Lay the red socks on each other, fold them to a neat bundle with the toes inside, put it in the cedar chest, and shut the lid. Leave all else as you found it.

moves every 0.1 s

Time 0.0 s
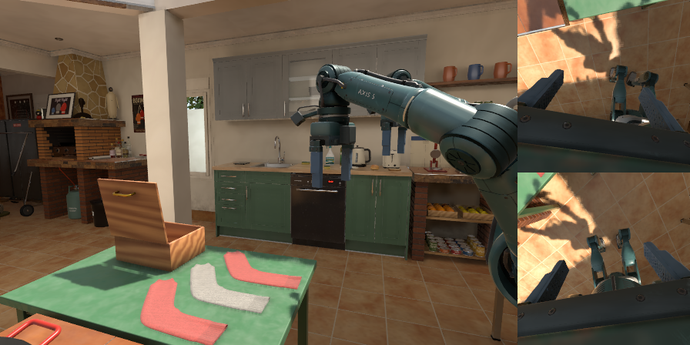C508 R605517479500600500569501572110e672499479 L542528411500600500570500572110e581504355

hold
R500498500 L500498500
R500493500e500493500 L500493500e500493500
R500487500e501485501 L500487500e500486500
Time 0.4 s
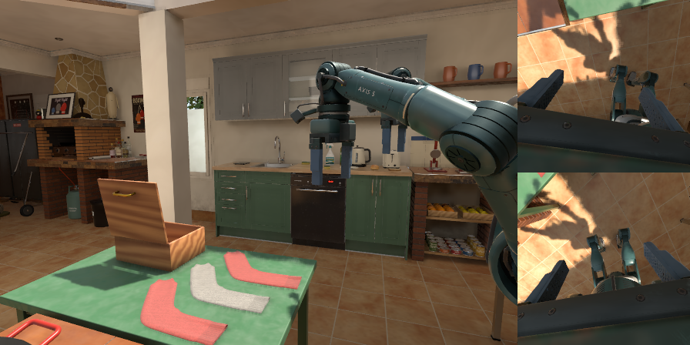C508 R605515479500600500569501572110e671498479 L542525411500600500570500572110e581503356

R500481500e500480500 L500481500e500480500
R500476500e497480497 L500476500e500479502
R500474500e497478491 L500474500e501478503
R500477500e499478493 L500477500e501479502
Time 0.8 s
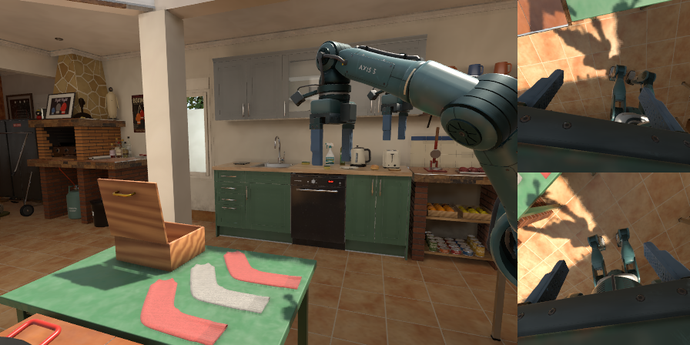C508 R605505479500600500569501572110e671489477 L542515411500600500570500572110e581494356

R500479500e500479498 L500479500e500479500
R500480500e500479500 L500480500e500480499
R500480500e500479500 L500480500e500480499
R500480500e500480500 L500480500e500480500
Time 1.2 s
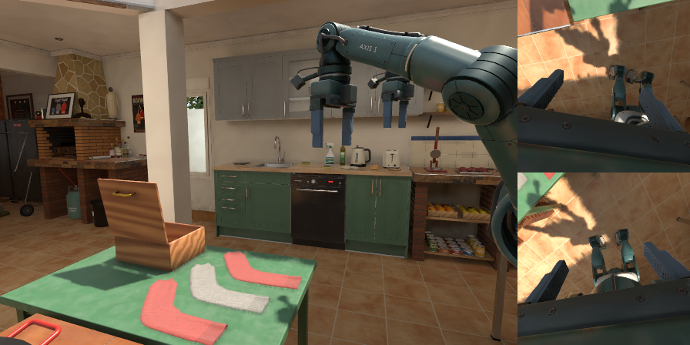C508 R605497479500600500569501572110e671480477 L542507411500600500570500572110e581485356

R500480500e500480501 L500480500e500480500
R500481500e500480503 L500481500e500480499
R500480500e500479500 L500480500e500480499
R500480500e500479500 L500480500e500480500
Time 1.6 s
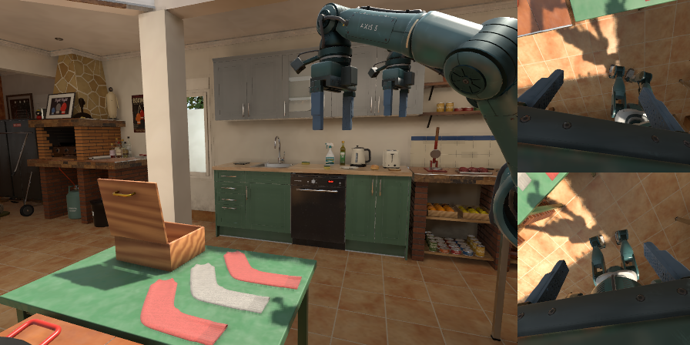C508 R605487480500600500569501572110e671471477 L542497411500600500570500572110e581476356

R500479500e500480501 L500480500e500480500
R500483500e501481508 L500484500e499480498
R500489500e504483509 L500489500e499484496
hold
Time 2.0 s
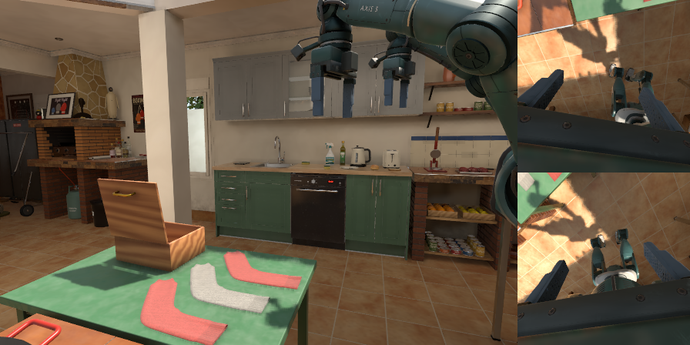C508 R605481479499600500569501572110e671463479 L542491411500600500570500572110e581468356

hold
hold
hold
hold
B502499499
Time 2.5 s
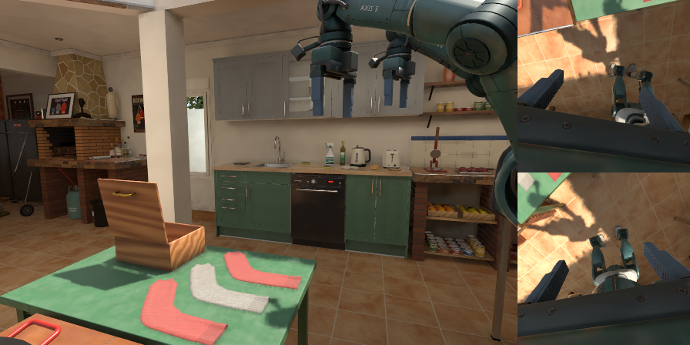C508 R605481479499600500569501572110e672462479 L542491411500600500570500572110e581468355

B508497498
B516493497
B524490495
B531486493
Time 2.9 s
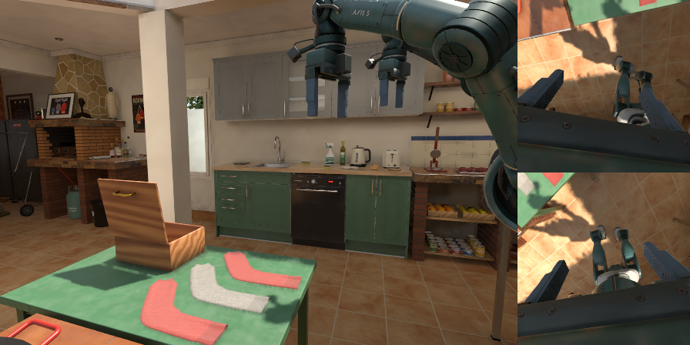C508 R603481486499600500570501571110e670462485 L540491418500600500570500571110e578468362

B538483491
B544481489
B550479488
B555476487
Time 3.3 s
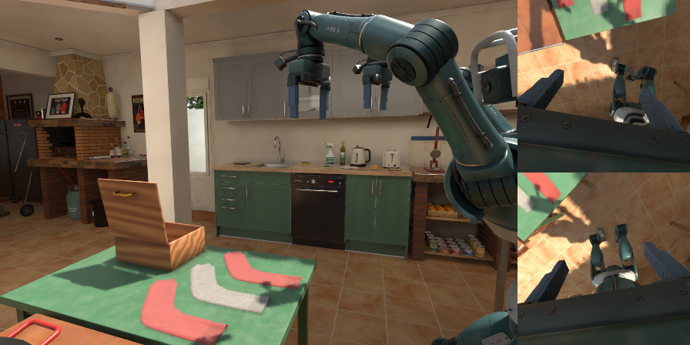C508 R598481507499600500572501569110e665462504 L532491442500600500572500569110e569468384

B558474487
B561473486
B563472485
B564472485
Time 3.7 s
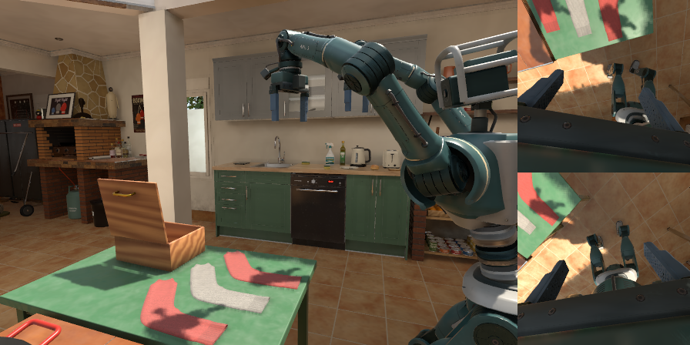C508 R592481537499600500575501566110e658462532 L523491475500600500575500566110e557468416

B564472485
B563472485
B562473485
B559474486
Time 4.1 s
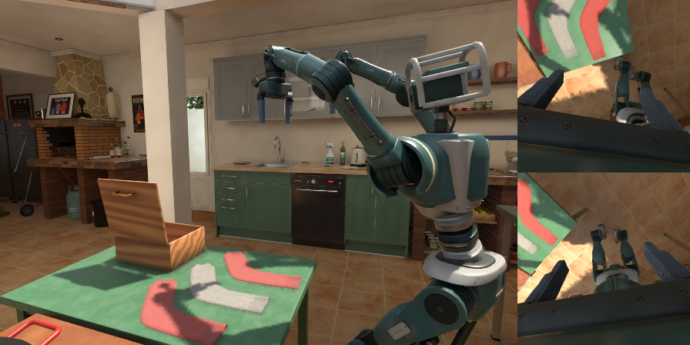C508 R587481565499600500578501563110e652462561 L516491506500600500578500563110e547468449

B555476487
B551477488
B545480490
B539483491
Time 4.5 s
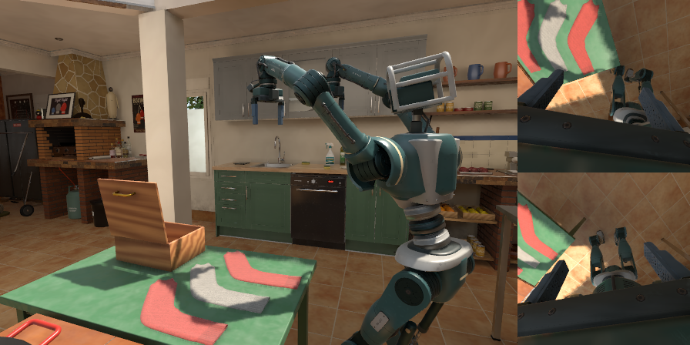C508 R583481596499600499580501560110e649462584 L510491539500600500580500559110e539468477

B533486492
B526489494
B518492496
B510496498
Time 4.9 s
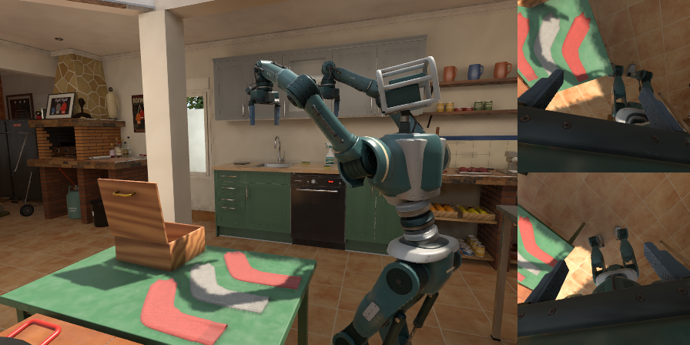C508 R582481609499600499581501558110e648462597 L508492554500600500582500558110e536468491

B504498500
B502498504
B504496510
B507493516
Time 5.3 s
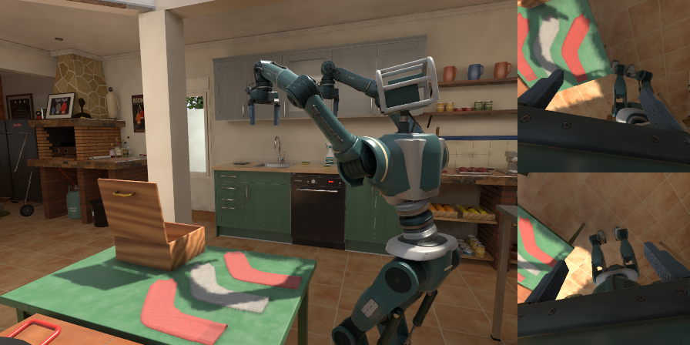C508 R582481610499600500581501559110e647462599 L507491554500600500581500558110e536468492

B510490522
B513488528
B516486534
B518483540
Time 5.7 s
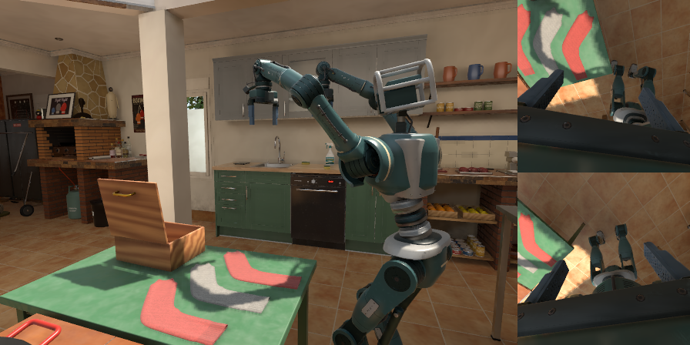C508 R575481612499600500576501565110e641462606 L506491550500600500576500565110e540468491

B520481545
B522479550
B525478555
B527476560
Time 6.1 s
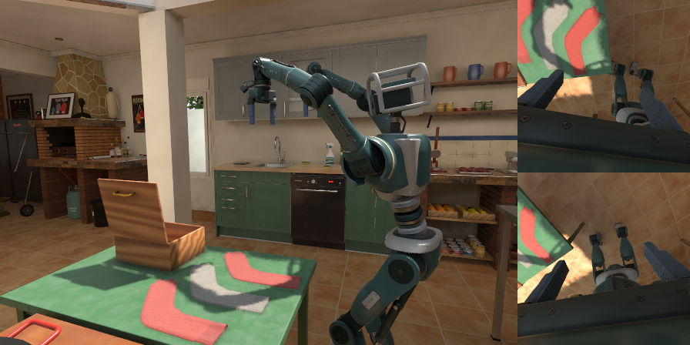C508 R566481614499600500567501575110e630462618 L505491544500600500567500574110e547468489

B529474563
B531472567
B533471571
B534470575
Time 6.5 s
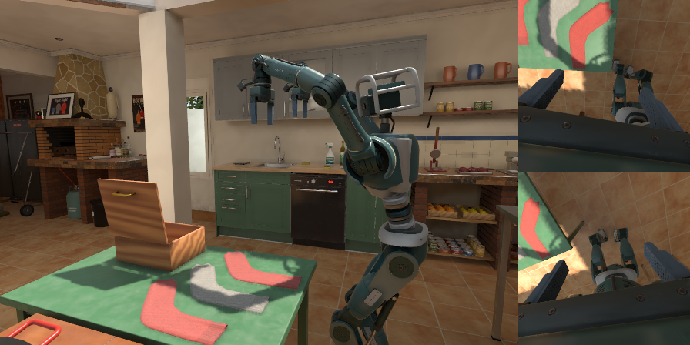C508 R549481615500600500548501587110e613462632 L505491533500600500549500587110e557468489

B536469578
B537469579
B538468582
B538467583
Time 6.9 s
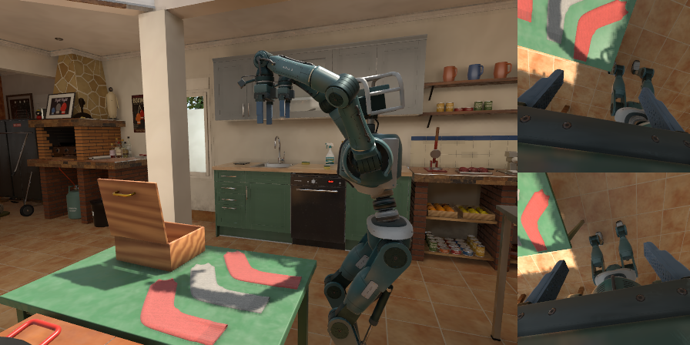C508 R530481612500600499526501597110e588462644 L508491522500600500526500596110e569468491

B539466584
B540466585
B540466586
B540466586
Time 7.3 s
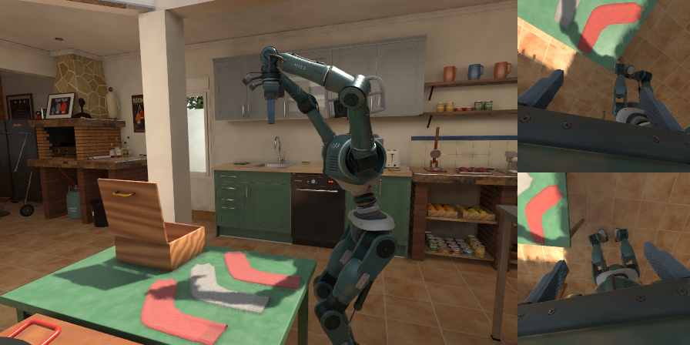C508 R512481604500600499501501600110e560462649 L513491511500600500501500600110e580468497

B539466586
B539466585
B538467582
B538468581
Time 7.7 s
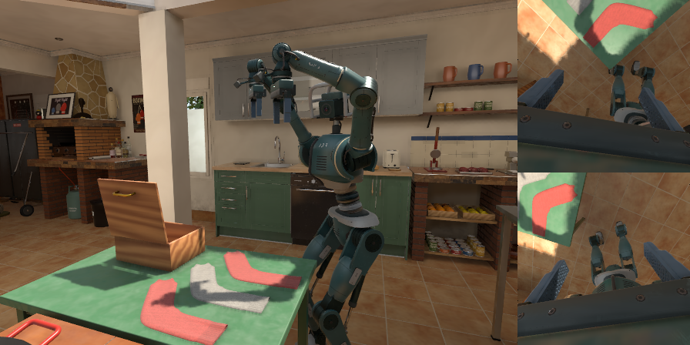C508 R497481591500600499475501597110e532462647 L522491502500600500476500597110e590468505

B537468579
B535469577
B534470574
B532472570
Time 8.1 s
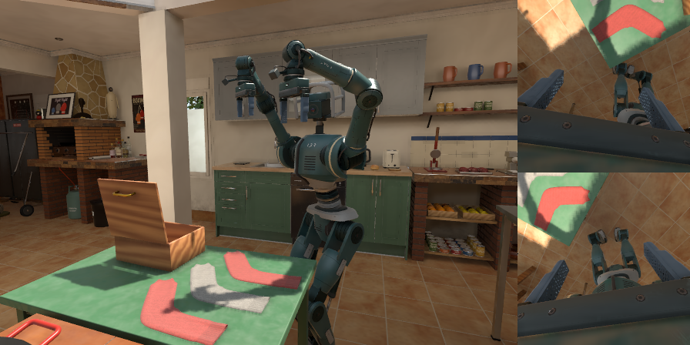C508 R486481577500600499454501589110e508462640 L531491496500600500454500589110e596468515

B530473566
B528475562
B526477557
B524478553
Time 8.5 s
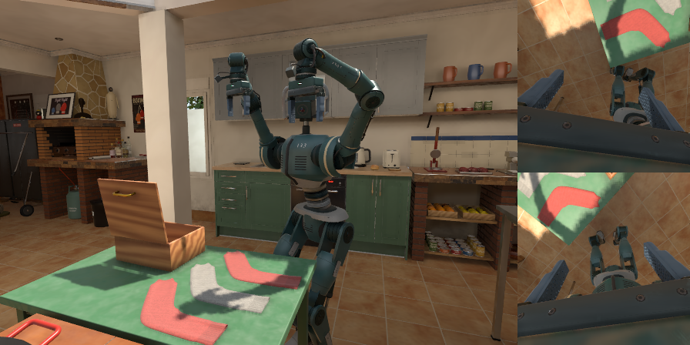C508 R480481563500600500438501578110e489462629 L540491492500600500438500578110e600468523

B521480548
B519482542
B517485537
B514487532
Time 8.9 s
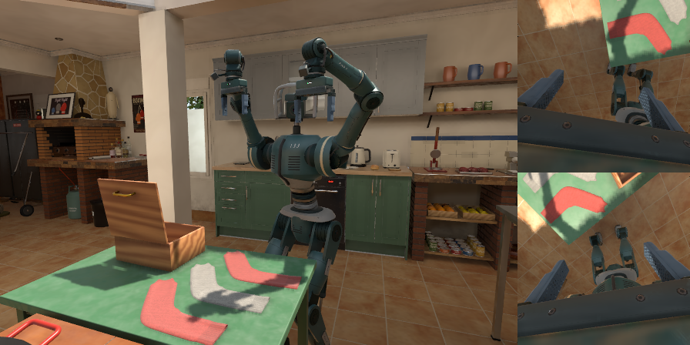C508 R478481554500600500428501569110e478462620 L546491491500600500428500569110e602468529

B511489526
B509491520
B506494514
B503497508
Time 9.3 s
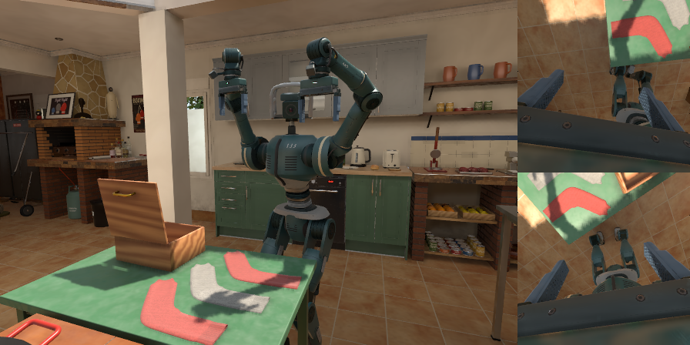C508 R477481549500600500424501564110e473462615 L549491490500600500424500565110e602468533

hold
hold
hold
hold
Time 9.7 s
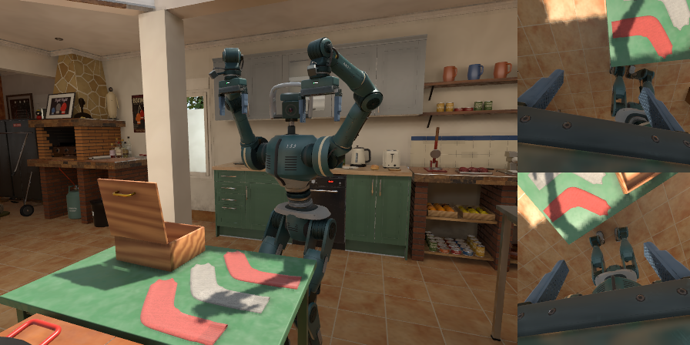C508 R477481548500600500423501564110e472462614 L549491490500600500423500564110e602468533

hold
hold
B502499501
B510496504
B523490509
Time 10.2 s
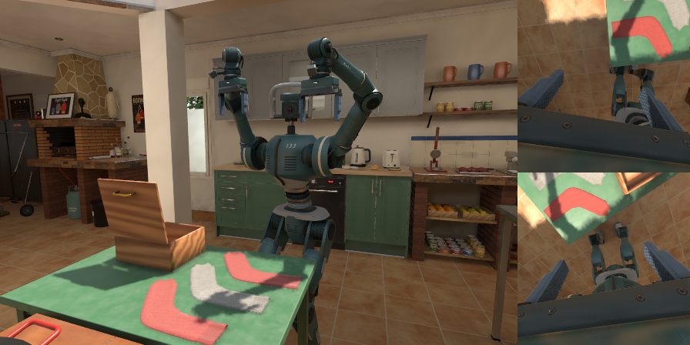C508 R477481548500600499423501564110e471462613 L549491490500600500423500564110e601468532

B536485514
B547481519
B553479521
B556477523
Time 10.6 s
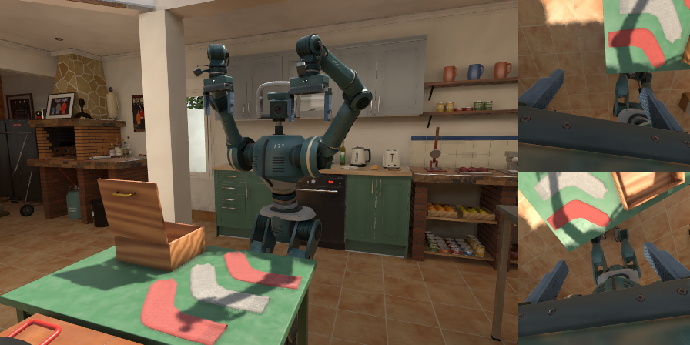C508 R463481534500600499420501560110e454462600 L538491480500600500420500560110e589468526

B555478522
B550480520
B541483516
B530487512
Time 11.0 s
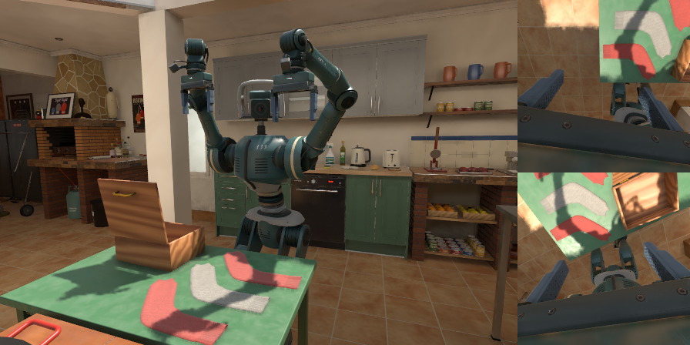C508 R447481517501600500416501555110e435462583 L525492468500600500416500555110e574468517

B516493507
hold
hold
hold
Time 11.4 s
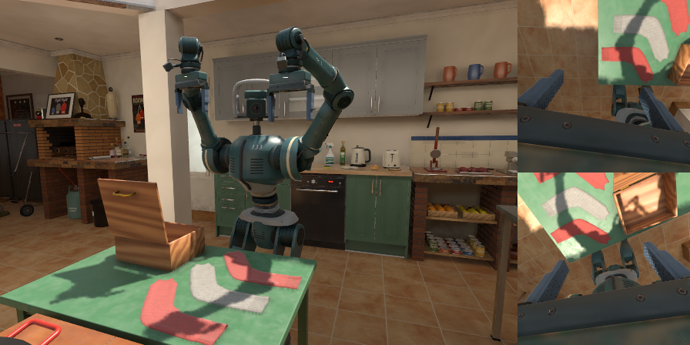C508 R445481515501600500416501554110e432462580 L524491466500600500416500554110e571468516

hold
hold
hold
hold
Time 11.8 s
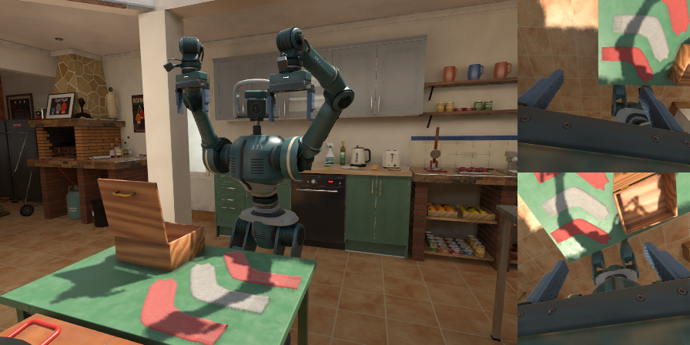C508 R445481515500600500416501554110e432462580 L524491466500600500416500554110e571468516

R500507499499501500495 L500523501499500505493
R499514496499503501491 L499547502498499510486
R499517495499504501500 L500556503497499512500
R499519495499504501495 L500554503497500512490
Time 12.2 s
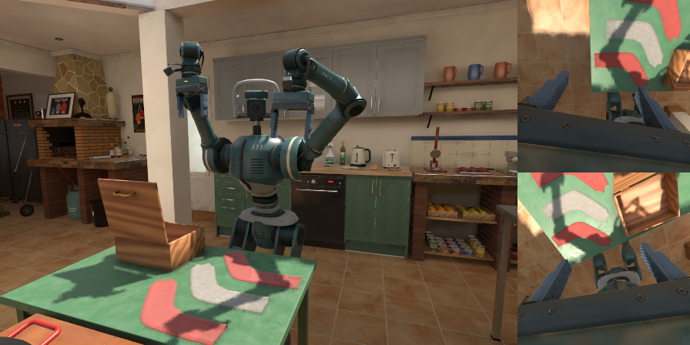C508 R445486513499600499418500557101e429462581 L524507467489599497416492553096e584476515

R498520496498504501500 L498552503497500511500
R498522495498505501495 L497551503497500510494
R498522494498505501500 L498549502496500510500
R498523494498505501496e497499503 L499548502496500509493
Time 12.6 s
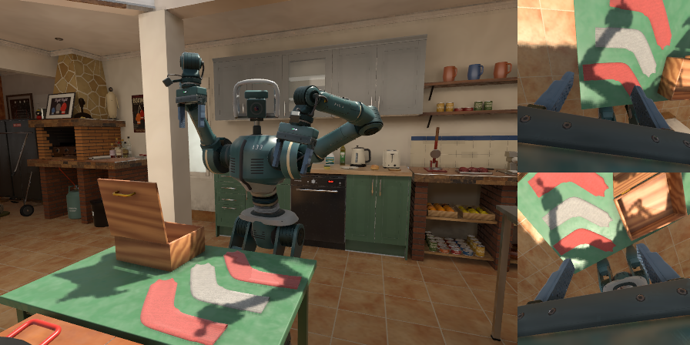C508 R444495511498600496422501562091e426462583 L523529468473596492418482554083e598493514

R498524494498505502500 L499547502497501508500
R498525494498505502495 L499545501497501507493
R498526494499506501500 L499544501497500507500
R497527494499506501496 L499542501497500506493
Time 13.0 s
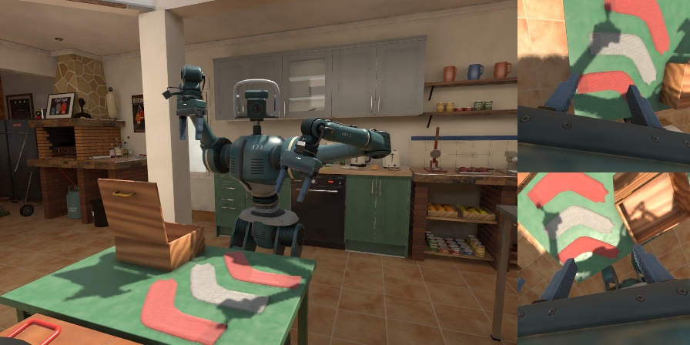C508 R443506509495600494427500569082e424462583 L522549469462592487421475556069e606515513

R498527493498506502500 L499540501497500506500
R498527493498506502495 L499539502497500505494e501564506
R498528493498506502500 L499538502498500504500
R497529494498506502495e494507493 L499536501498500504493
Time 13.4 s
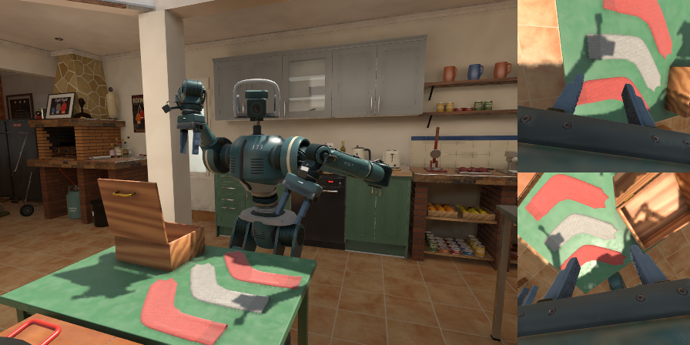C508 R442517506492599492433500574073e423464582 L522564469456588484423471557056e607541516

R497529494498506502500 L498533501498500504500
R497530493498506502491 L497531499498499503495
R497533492498507503500 L490523493498498500500e496501496
R497536491498508503490 L483517487499497497495e490493481
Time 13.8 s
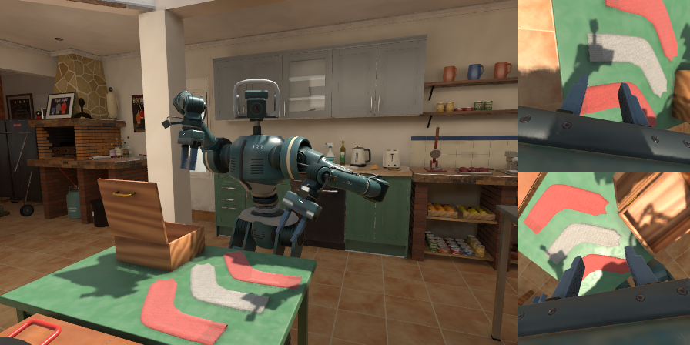C508 R441530503488599491440500580059e422467578 L520578469451585481424469557044e606551519

R496537491498508503500 L480512481499497495500e479507475
R497535492498508503500e498513485 L478510480499497495500e468527476
R497533492498508503491 L476509480499497495495e464529477
R496538491498508503500e498518482 L471510477499496494500e458525475
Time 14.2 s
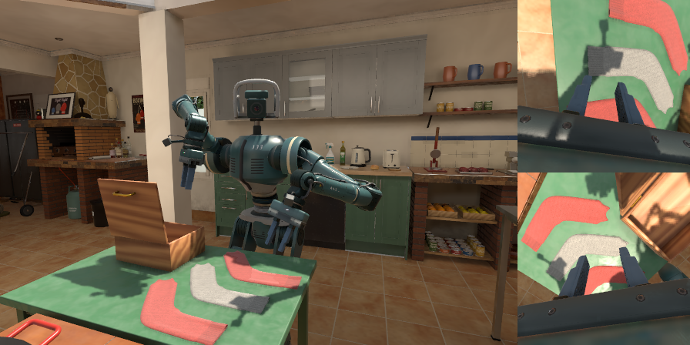C508 R440545499482598490451500587045e422472572 L511584461458588478420475554035e594558509

R495546490498510504490e498523477 L465511471498496493495e448522472
R495551489498511504500e496531474 L461512468498496492500
R495551488498510504497e493538473 L462513469498496492500
R496551489499509504500e494540475 L465515471498496493500
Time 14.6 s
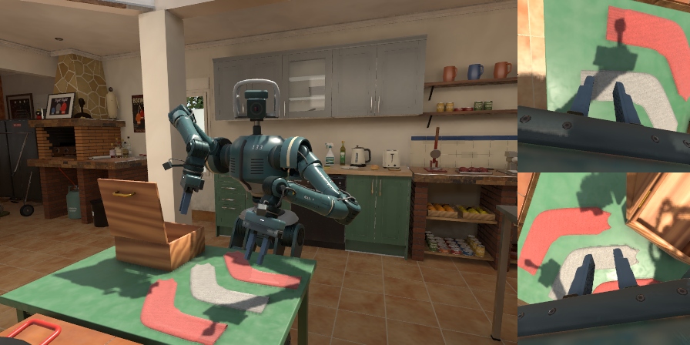C508 R437568494474596491466500594029e420485561 L494589447471592474414487549029e571566497

R496551490499508504500e496542477 L469518474498496494500
R496550491498507503500e494544481 L473520477498496495500
R496550491499506503500e495547484 L474522479499497496500
R496550491499506503500e499549485 L475524479499497496500
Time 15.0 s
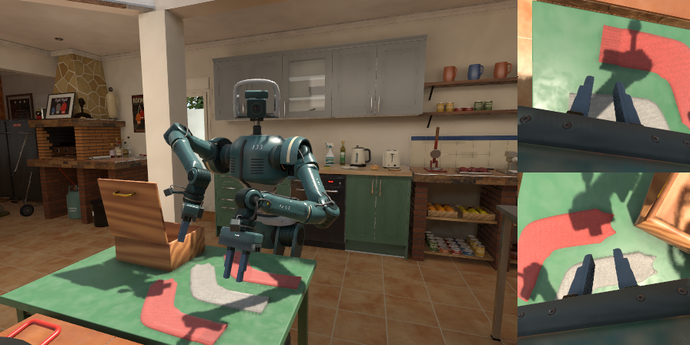C508 R435590490469595493477500597029e419504552 L481598437480594471411495545029e552566493

R496549491499505502500e502549487 L476525480499497496500
R497537494499504502500e500538494 L483519486499498497500
R499516498 L493509494
hold
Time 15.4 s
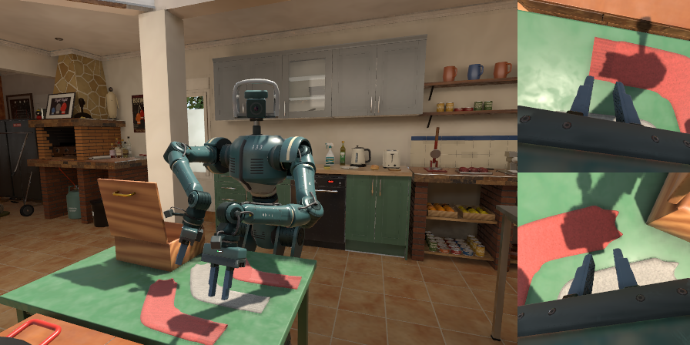C508 R434605487466594494483500599029e419520549 L473605431486594469409500542029e541566492

hold
hold
R499500500
hold
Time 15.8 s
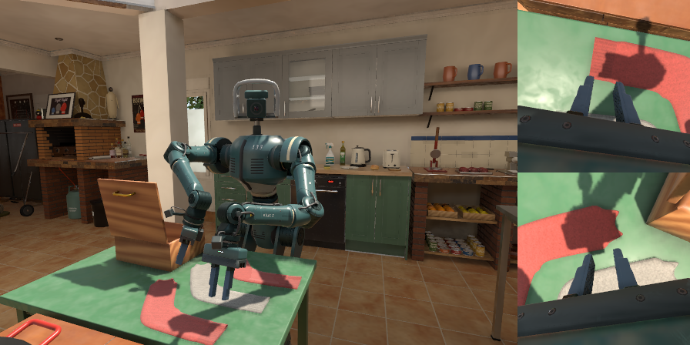C508 R434605487466594494483500598029e419519549 L474605431485594469409500542029e541566492

R499500500
hold
hold
R498502500 L500502498
